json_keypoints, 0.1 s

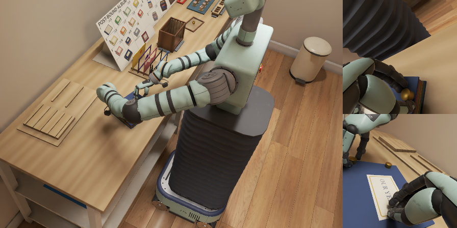R 403 61 38, -5 40 -91, 88 45 15, 2, tips 13 32 105, 20 46 106, 5 47 105. L 395 203 38, 1 0 -100, 86 51 1, 23, tips 12 -22 104, 20 -57 105, 5 -57 105. Base. Camera -69 1115 1322, 17 -62 -76, -91 -40 11
{"right": {"points": [409.0, 12.5, 147.5, 392.9, 56.0, 36.2, 412.3, 65.9, 39.5], "thumb": [13.1, 31.9, 104.6], "index": [20.2, 46.3, 105.7], "middle": [5.2, 46.9, 105.0]}, "left": {"points": [394.0, 202.8, 158.1, 413.4, 214.2, 38.3, 376.5, 192.6, 37.9], "thumb": [12.2, -21.9, 104.3], "index": [19.8, -57.1, 105.1], "middle": [5.3, -57.3, 105.4]}, "base": [0.0, 0.0, 0.000]}

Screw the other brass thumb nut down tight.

{"right": {"points": [409.5, 12.4, 137.2, 390.3, 54.0, 25.5, 413.3, 65.8, 29.0], "thumb": [12.2, 31.9, 104.6], "index": [20.3, 46.5, 105.7], "middle": [4.5, 53.8, 109.2]}, "left": {"points": [395.8, 204.5, 157.7, 407.2, 222.5, 37.7, 384.5, 186.1, 37.8], "thumb": [12.3, -21.7, 104.3], "index": [19.8, -57.2, 105.0], "middle": [5.3, -57.1, 105.4]}}
